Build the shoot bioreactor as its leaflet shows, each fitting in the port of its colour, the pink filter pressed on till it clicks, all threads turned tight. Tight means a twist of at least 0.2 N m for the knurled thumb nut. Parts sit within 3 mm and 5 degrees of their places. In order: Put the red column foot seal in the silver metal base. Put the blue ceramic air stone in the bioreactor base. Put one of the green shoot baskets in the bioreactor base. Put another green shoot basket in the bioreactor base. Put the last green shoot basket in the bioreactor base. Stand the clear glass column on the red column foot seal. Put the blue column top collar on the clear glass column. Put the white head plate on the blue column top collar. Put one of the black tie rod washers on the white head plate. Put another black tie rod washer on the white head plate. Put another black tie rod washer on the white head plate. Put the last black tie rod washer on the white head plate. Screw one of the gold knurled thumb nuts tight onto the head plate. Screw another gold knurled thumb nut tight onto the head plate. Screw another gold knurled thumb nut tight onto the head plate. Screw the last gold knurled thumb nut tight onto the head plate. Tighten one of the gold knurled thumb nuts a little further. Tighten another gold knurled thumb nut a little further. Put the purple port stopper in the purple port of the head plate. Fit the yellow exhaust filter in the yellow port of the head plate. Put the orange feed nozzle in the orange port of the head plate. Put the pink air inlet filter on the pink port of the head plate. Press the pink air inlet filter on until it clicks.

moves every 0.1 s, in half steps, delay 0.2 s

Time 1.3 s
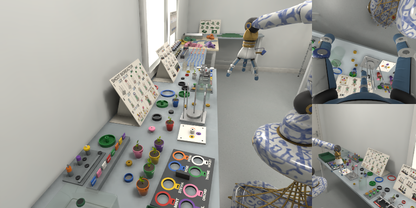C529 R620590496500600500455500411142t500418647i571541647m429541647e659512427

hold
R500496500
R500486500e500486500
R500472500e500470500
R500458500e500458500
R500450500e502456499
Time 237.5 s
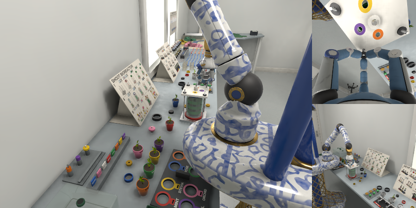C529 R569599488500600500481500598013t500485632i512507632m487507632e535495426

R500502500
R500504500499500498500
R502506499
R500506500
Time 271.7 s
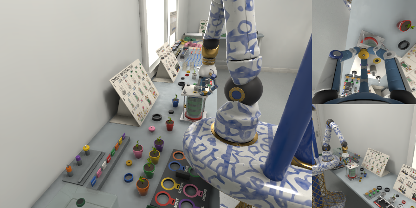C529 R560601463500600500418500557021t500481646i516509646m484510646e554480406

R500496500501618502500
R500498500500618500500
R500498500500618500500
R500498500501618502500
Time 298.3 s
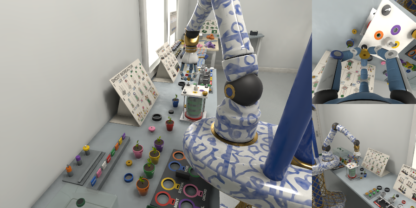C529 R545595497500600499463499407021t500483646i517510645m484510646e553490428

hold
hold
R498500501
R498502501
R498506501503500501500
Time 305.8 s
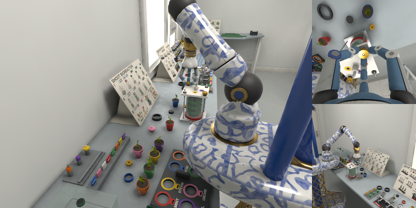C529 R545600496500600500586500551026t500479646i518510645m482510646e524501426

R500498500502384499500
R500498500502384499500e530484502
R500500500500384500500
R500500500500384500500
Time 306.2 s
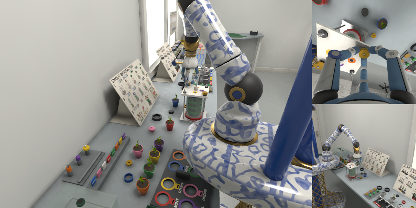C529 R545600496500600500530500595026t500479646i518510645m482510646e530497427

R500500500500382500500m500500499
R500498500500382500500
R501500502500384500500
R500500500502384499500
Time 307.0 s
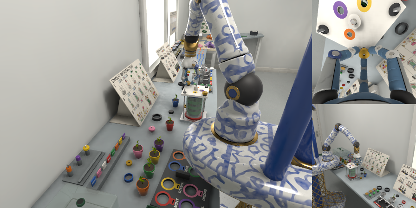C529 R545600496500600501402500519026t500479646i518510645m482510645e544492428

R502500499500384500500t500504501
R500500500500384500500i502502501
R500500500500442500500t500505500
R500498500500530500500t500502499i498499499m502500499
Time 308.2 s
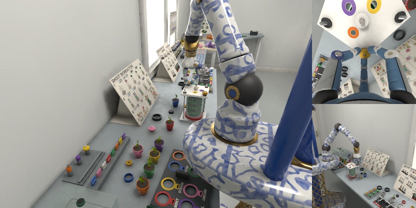C529 R545600496500600500406500534021t500483647i518508646m483510645e542493428

R499500503500616500500
R499500503500616500500
R499498503500616500500
R499498503500618500500e461518496
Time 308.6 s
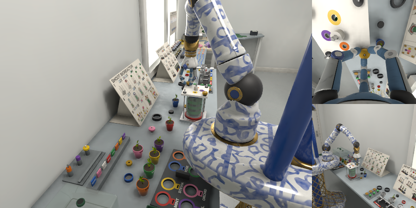C529 R545600496500600500461500592021t500483647i518509646m483510645e535495427

R502500504500618500500
R501500502500616500500
R504500503500616500500
R504500503500616500500e458526498
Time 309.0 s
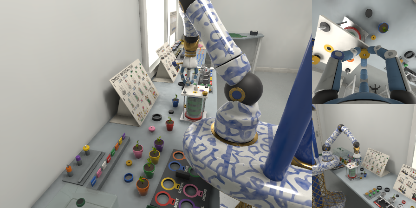C529 R545600496500600500533500594021t500483647i517509646m483510645e529498427

R503500501500616500500
R503500501499616498500
R504500500499618498500
R504500500500618500500i487497494m509493495e463536499
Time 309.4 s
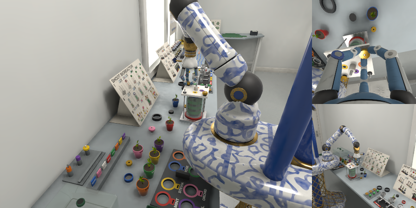C529 R545600496499600500596500529021t500483647i518509646m483510645e520504426

R504500498500616500500
R504502498497616499500
R504502498497618499500
R504502495500616500500e467538502
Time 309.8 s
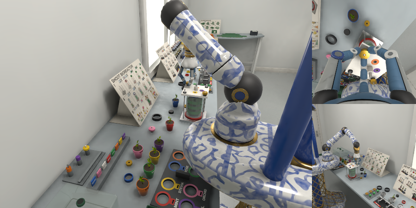C529 R545600497500600501586501448021t500483647i517509646m483509645e513511426

R504502495500588500500
R503502496499544498500
hold
Ri489496495
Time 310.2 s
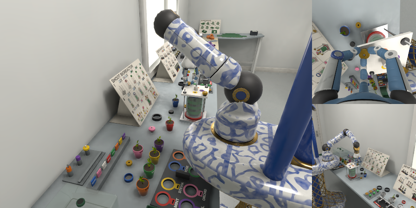C529 R545600497500600501536501407021t500482647i517509645m483509645e508517427

R500500500500500500500
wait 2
R501500497
hold
R500500500
hold
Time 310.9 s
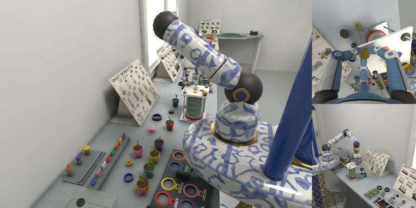C529 R545600497500600501530501405023t500482647i518510645m482510646e508517427

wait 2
Rt500507497i493497497m507496497
Rt500502499i498499499m502499499
Rt500499500i501500500m499500500
Rt500499500i501501500m499500500
Rt500498500i501501500m498501500
Rt500498500i502501500m498501500
hold
Rt500497500i501501500
R500498500500486500500t500497500m500500501
R501500497500444500500i500501501
R503500496500406500500m500501501
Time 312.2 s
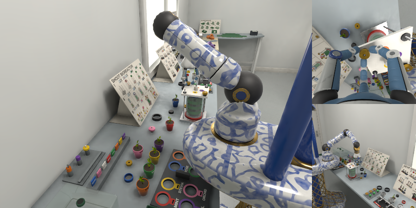C529 R545600497500600501533501406030t500478647i520511646m479511646e508517427

R503498496500388500500t500499500
R500498500500384500500e529468498
R500498500500384500500
R500498500500384500500
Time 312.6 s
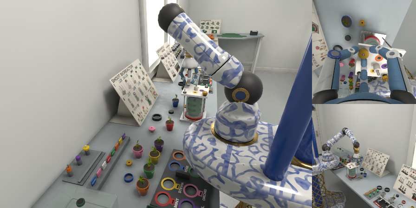C529 R545600496500600500588500453031t500476647i521512647m480512647e514510426

R500498500500384500500
R500498500502382499500
R498500501502382499500e532474501
R500500500500384500500
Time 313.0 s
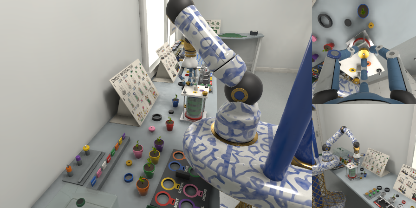C529 R545600496500600500594500534032t500476647i521512647m480512647e521503426

R500500500500384500500
R501498502500384500500
R500498500500384500500
R500498500500384500500e533484502
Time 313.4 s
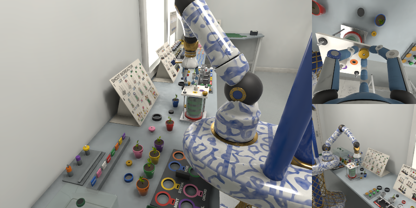C529 R545600496500600500547500588032t500476647i521512647m480512647e527499427

R500500500500384500500
R500500500500384500500
R500500500500384500500
R502498499500384500500
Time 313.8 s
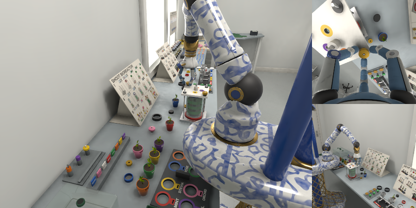C529 R545600497500600500456500590032t500476647i521512647m480512647e536495428

R500498500500384500500
R500500500500384500500
R500500500500384500500e524494503
R502500499501384502500
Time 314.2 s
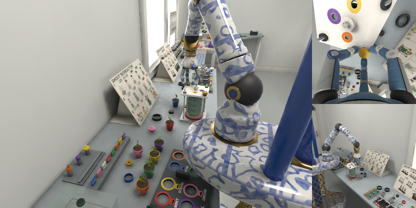C529 R545600497500600500404500528032t500476647i521512647m480512647e543493429

R500500500503384501500
R500500500502384499500t500505500i497498500m504498500
R500500500502384499500t500506500i496498500m505497500
R500500500500412500500t500506500i496498500
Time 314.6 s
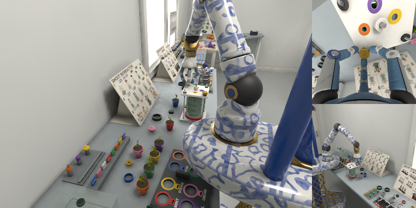C529 R545600496500600500415500447030t500477647i520512647m480512647e549492429

R502500499500494500500t500506500i496497500m505497500
R500500500500572500500t500503498i496497498m506498497
R499500498498610501500t500507496i491494495m512494494e469504497
R500500500498618501500t500511494i485493492m515491491
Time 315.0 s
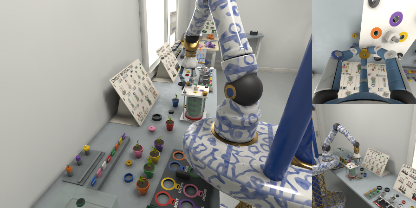C529 R545600497500600501423500437023t500482648i518509647m483511648e550491429

R500498500500618500500
R500498500500616500500i485495493m513491493
R500498500498616501500m512490493
R500498500498616501500
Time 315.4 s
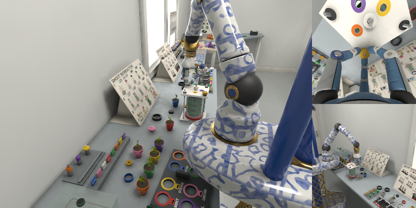C529 R545600496500600501401500515021t500482646i518508646m485511646e544493429

R498498501500616500500
R500498500500616500500e462514493
R500498500500618500500
R499498503500618500500
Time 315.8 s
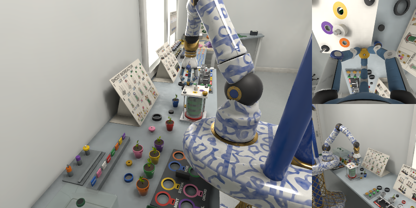C529 R545600496500600500445500583021t500482646i517509646m484510646e537495428

R501498502498616501500i485496493
R501498502498616501500
R501498502500616500500e460520497
R500498500500616500500
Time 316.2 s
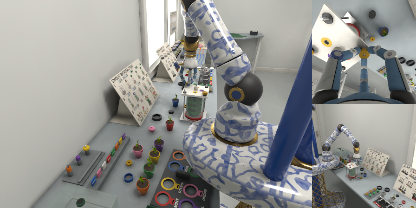C529 R545600496500600500515500599021t500482646i517509646m484509646e532497427

R500498500500616500500
R503500501500616500500
R502500499500616500500
R502500499498618501500e461532499
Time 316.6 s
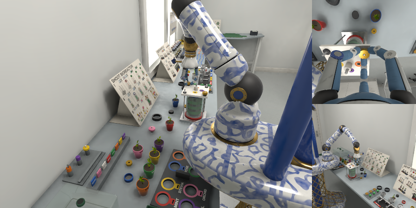C529 R545600496500600500589500546021t500482646i516509646m484509646e522502426

R502500499498616501500
R502500499499616498500
R502500499499616498500
R502500499498616501500e466538500
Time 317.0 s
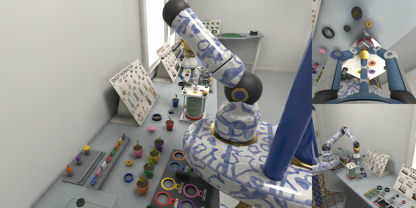C529 R545600496500600500597500475021t500482646i516509646m484509646e517507426

R503500496498616501500
R501500497500604500500
R501500497499562498500
hold
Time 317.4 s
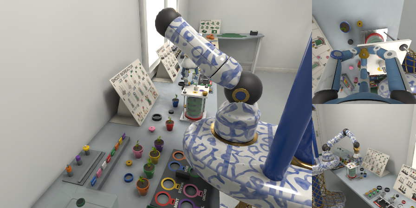C529 R545600497500600501540501408021t500482646i516509646m483509646e509516427

hold
Rt500510496i488496495m512492494
Rt500504498i494498497m506497497
Rt500499500i500501500m500501500
Ri501501500m499501500
Rt500499500i501501500m499501500
Rt500499500i502501500m498501500
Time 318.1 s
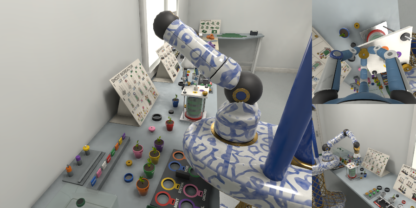C529 R545600496500600500531500405024t500480647i517509646m483509647e508517427

Rt500498500i502502500m497501500
Rt500498499i502501500m498501500
Rt500498499
hold
Rm500501500
R500500500501468502500i500501500
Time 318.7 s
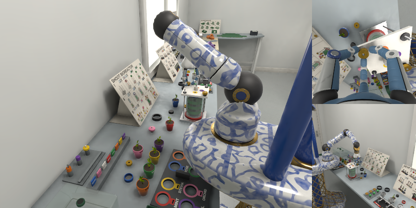C529 R545600496500600500531500405030t500477646i520511646m480511647e508517427

R500500500501424502500e516478500
R501500502500394500500
R501498502502384499500i501500500
R500498500502384499500
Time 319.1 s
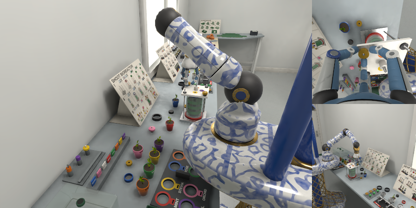C529 R545600496500600500569500428031t500476646i520512646m480512647e511513427

R500498500500384500500
R500498500500384500500e532472501
R501498502500384500500
R500498500501384502500
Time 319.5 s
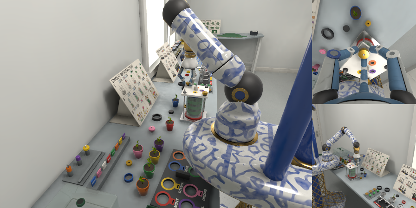C529 R545600496500600500600500503031t500476646i521512646m480512647e518506426

R498498501501382502500
R500500500502384499500
R500500500502384499500e532480501
R500498500500384500500
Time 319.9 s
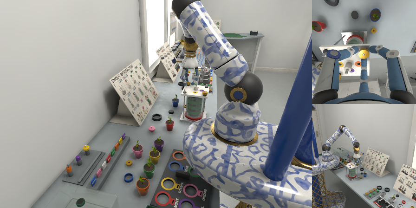C529 R545600496500600500564500577031t500476646i521512646m480512647e526500427

R500498500500384500500
R500498500500384500500
R500500500500384500500
R500500500500384500500
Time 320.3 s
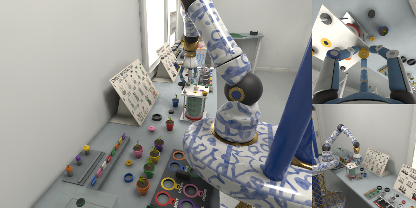C529 R545600496500600500497500600031t500476646i521512646m480512647e532497427

R500500500500384500500
R500500500502384499500e527490504
R500498500502384499500
R502500499500384500500
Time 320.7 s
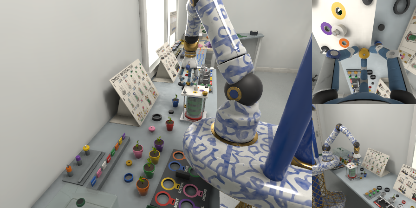C529 R545600497500600500423500564031t500476646i521512646m480512647e539494428

R503500501500384500500
R501500502500384500500
R499500498500384500500i499500500m501499500
R499498498500384500500t500504500i496498500m505497500e522496502
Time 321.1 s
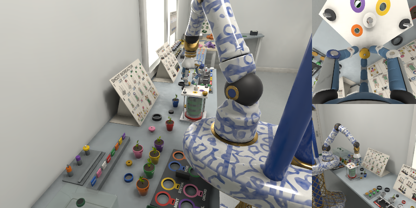C529 R545600497500600500403500476031t500476646i521512646m480512647e547492429

R500498500500386500500
R500500500500450500500i496498500m505497499
R502500499500540500500t500504500i498499500m500500499
R500500500500598500500i501500500
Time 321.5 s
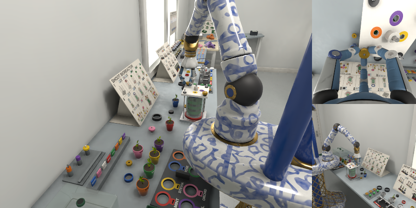C529 R545600497500600500439500421025t500480646i518511647m482510647e551492430

R500500500500614500500t500502501i501500500
R500500500500616500500t500502499i494497498m507495498
R499500498500618500500t500506496i487494494m512493495e468506495
R498500501500618500500t500510495i483492492m515491493
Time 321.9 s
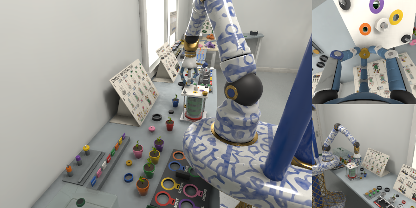C529 R545600497500600500401500484024t500481647i519510647m483510646e546492429

R500500500498616501500
R500498500500616500500i485494493
R500498500500616500500
R500500500500616500500e463514495
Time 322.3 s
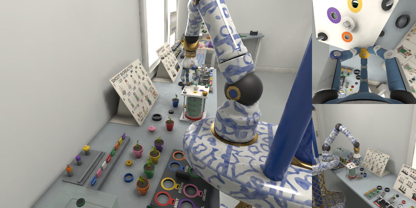C529 R545600496500600500422500563021t500482646i517508646m484509646e540494428

R500500500498616501500
R500498500500616500500
R500500500500616500500
R500500500500616500500e460520497
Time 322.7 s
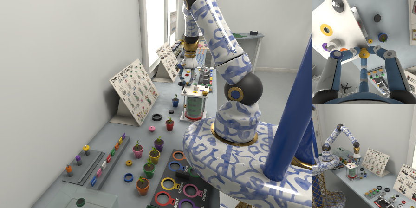C529 R545600496500600500494500600021t500482646i517508646m484509646e533497427

R500500500498616501500
R500500500500616500500
R500500500500618500500
R500500500500618500500e461528499
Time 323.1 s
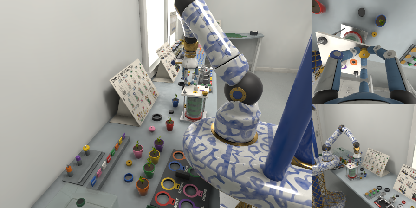C529 R545600496500600500562500578021t500482646i517508646m484509646e527500427

R500500500500616500500
R500500500500616500500t500510495i485495493
R500500500500616500500e464534501
R500500500498616501500
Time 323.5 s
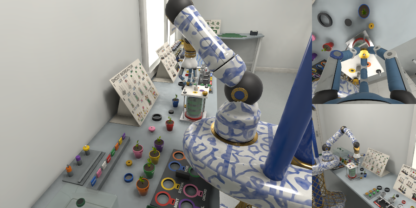C529 R545600496500600500600500495021t500482646i517509646m484509646e517507426

R502500499498616501500
R502502499500616500500e469538501
R502502499499614498500
R502500499499584498500
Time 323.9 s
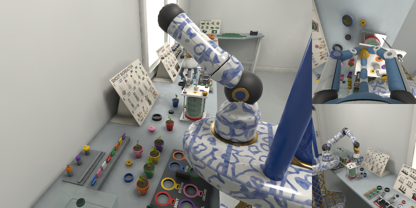C529 R545600496500600500564500423021t500481646i516509646m484508646e511514427

R502500499500540500500
Ri487496495m513493494
Rm513494494
Rt500509496i488496495m512494494
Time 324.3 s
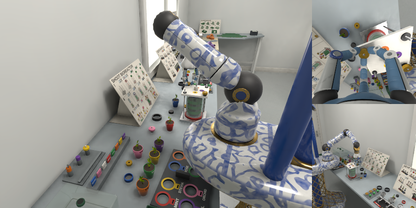C529 R545600496500600501530500405021t500481646i516509646m484508646e508517427

Rt500504498i494498497m506497497
Rt500499500i500500499m500499500
Rt500499500i501500500m499500500
Rt500499500i501501500m499501500
Rt500498500i502502500m498502500
Ri502502500
Rt500498500
R500500500500498500500t500499500m499501500
R500500500500468500500i501501500m499501500
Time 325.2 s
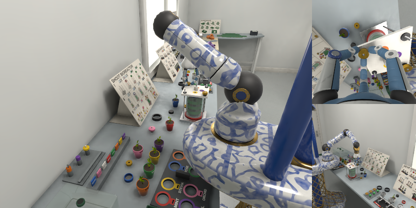C529 R545600496500600500531500405028t500478646i519510646m481510647e508517427

R500500500500424500500m499501500e516480500
R500500500500394500500m499501500
R501498502500386500500t500499500
R501498502500384500500e531466499
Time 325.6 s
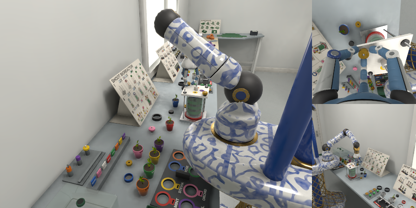C529 R545600496500600500553500415030t500477646i520511646m480511647e510515427

R500498500501384502500
R500498500501382502500
R500498500503384501500e533470498
R500498500502384499500
